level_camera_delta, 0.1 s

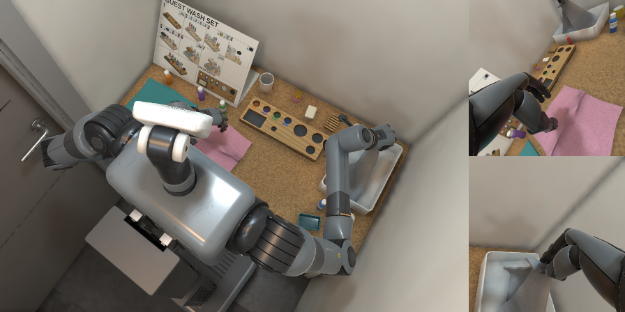R 481 1198 515, 19 98 6, 92 -20 33, 1, tips 14 36 124, 24 52 125, 6 55 126, -13 47 121. L -74 1247 575, -1 100 -1, -88 -1 -47, 45, tips 17 -16 123, 26 -77 125, 6 -77 124, -15 -77 121. Base. Camera 1408, 0 93 36, 100 0 0

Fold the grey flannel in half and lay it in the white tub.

R500499500500500500499t507537482i498477489m500487494r499500500 L500500500500500500501t500500500i500500500m500500500r500501500 B500500500
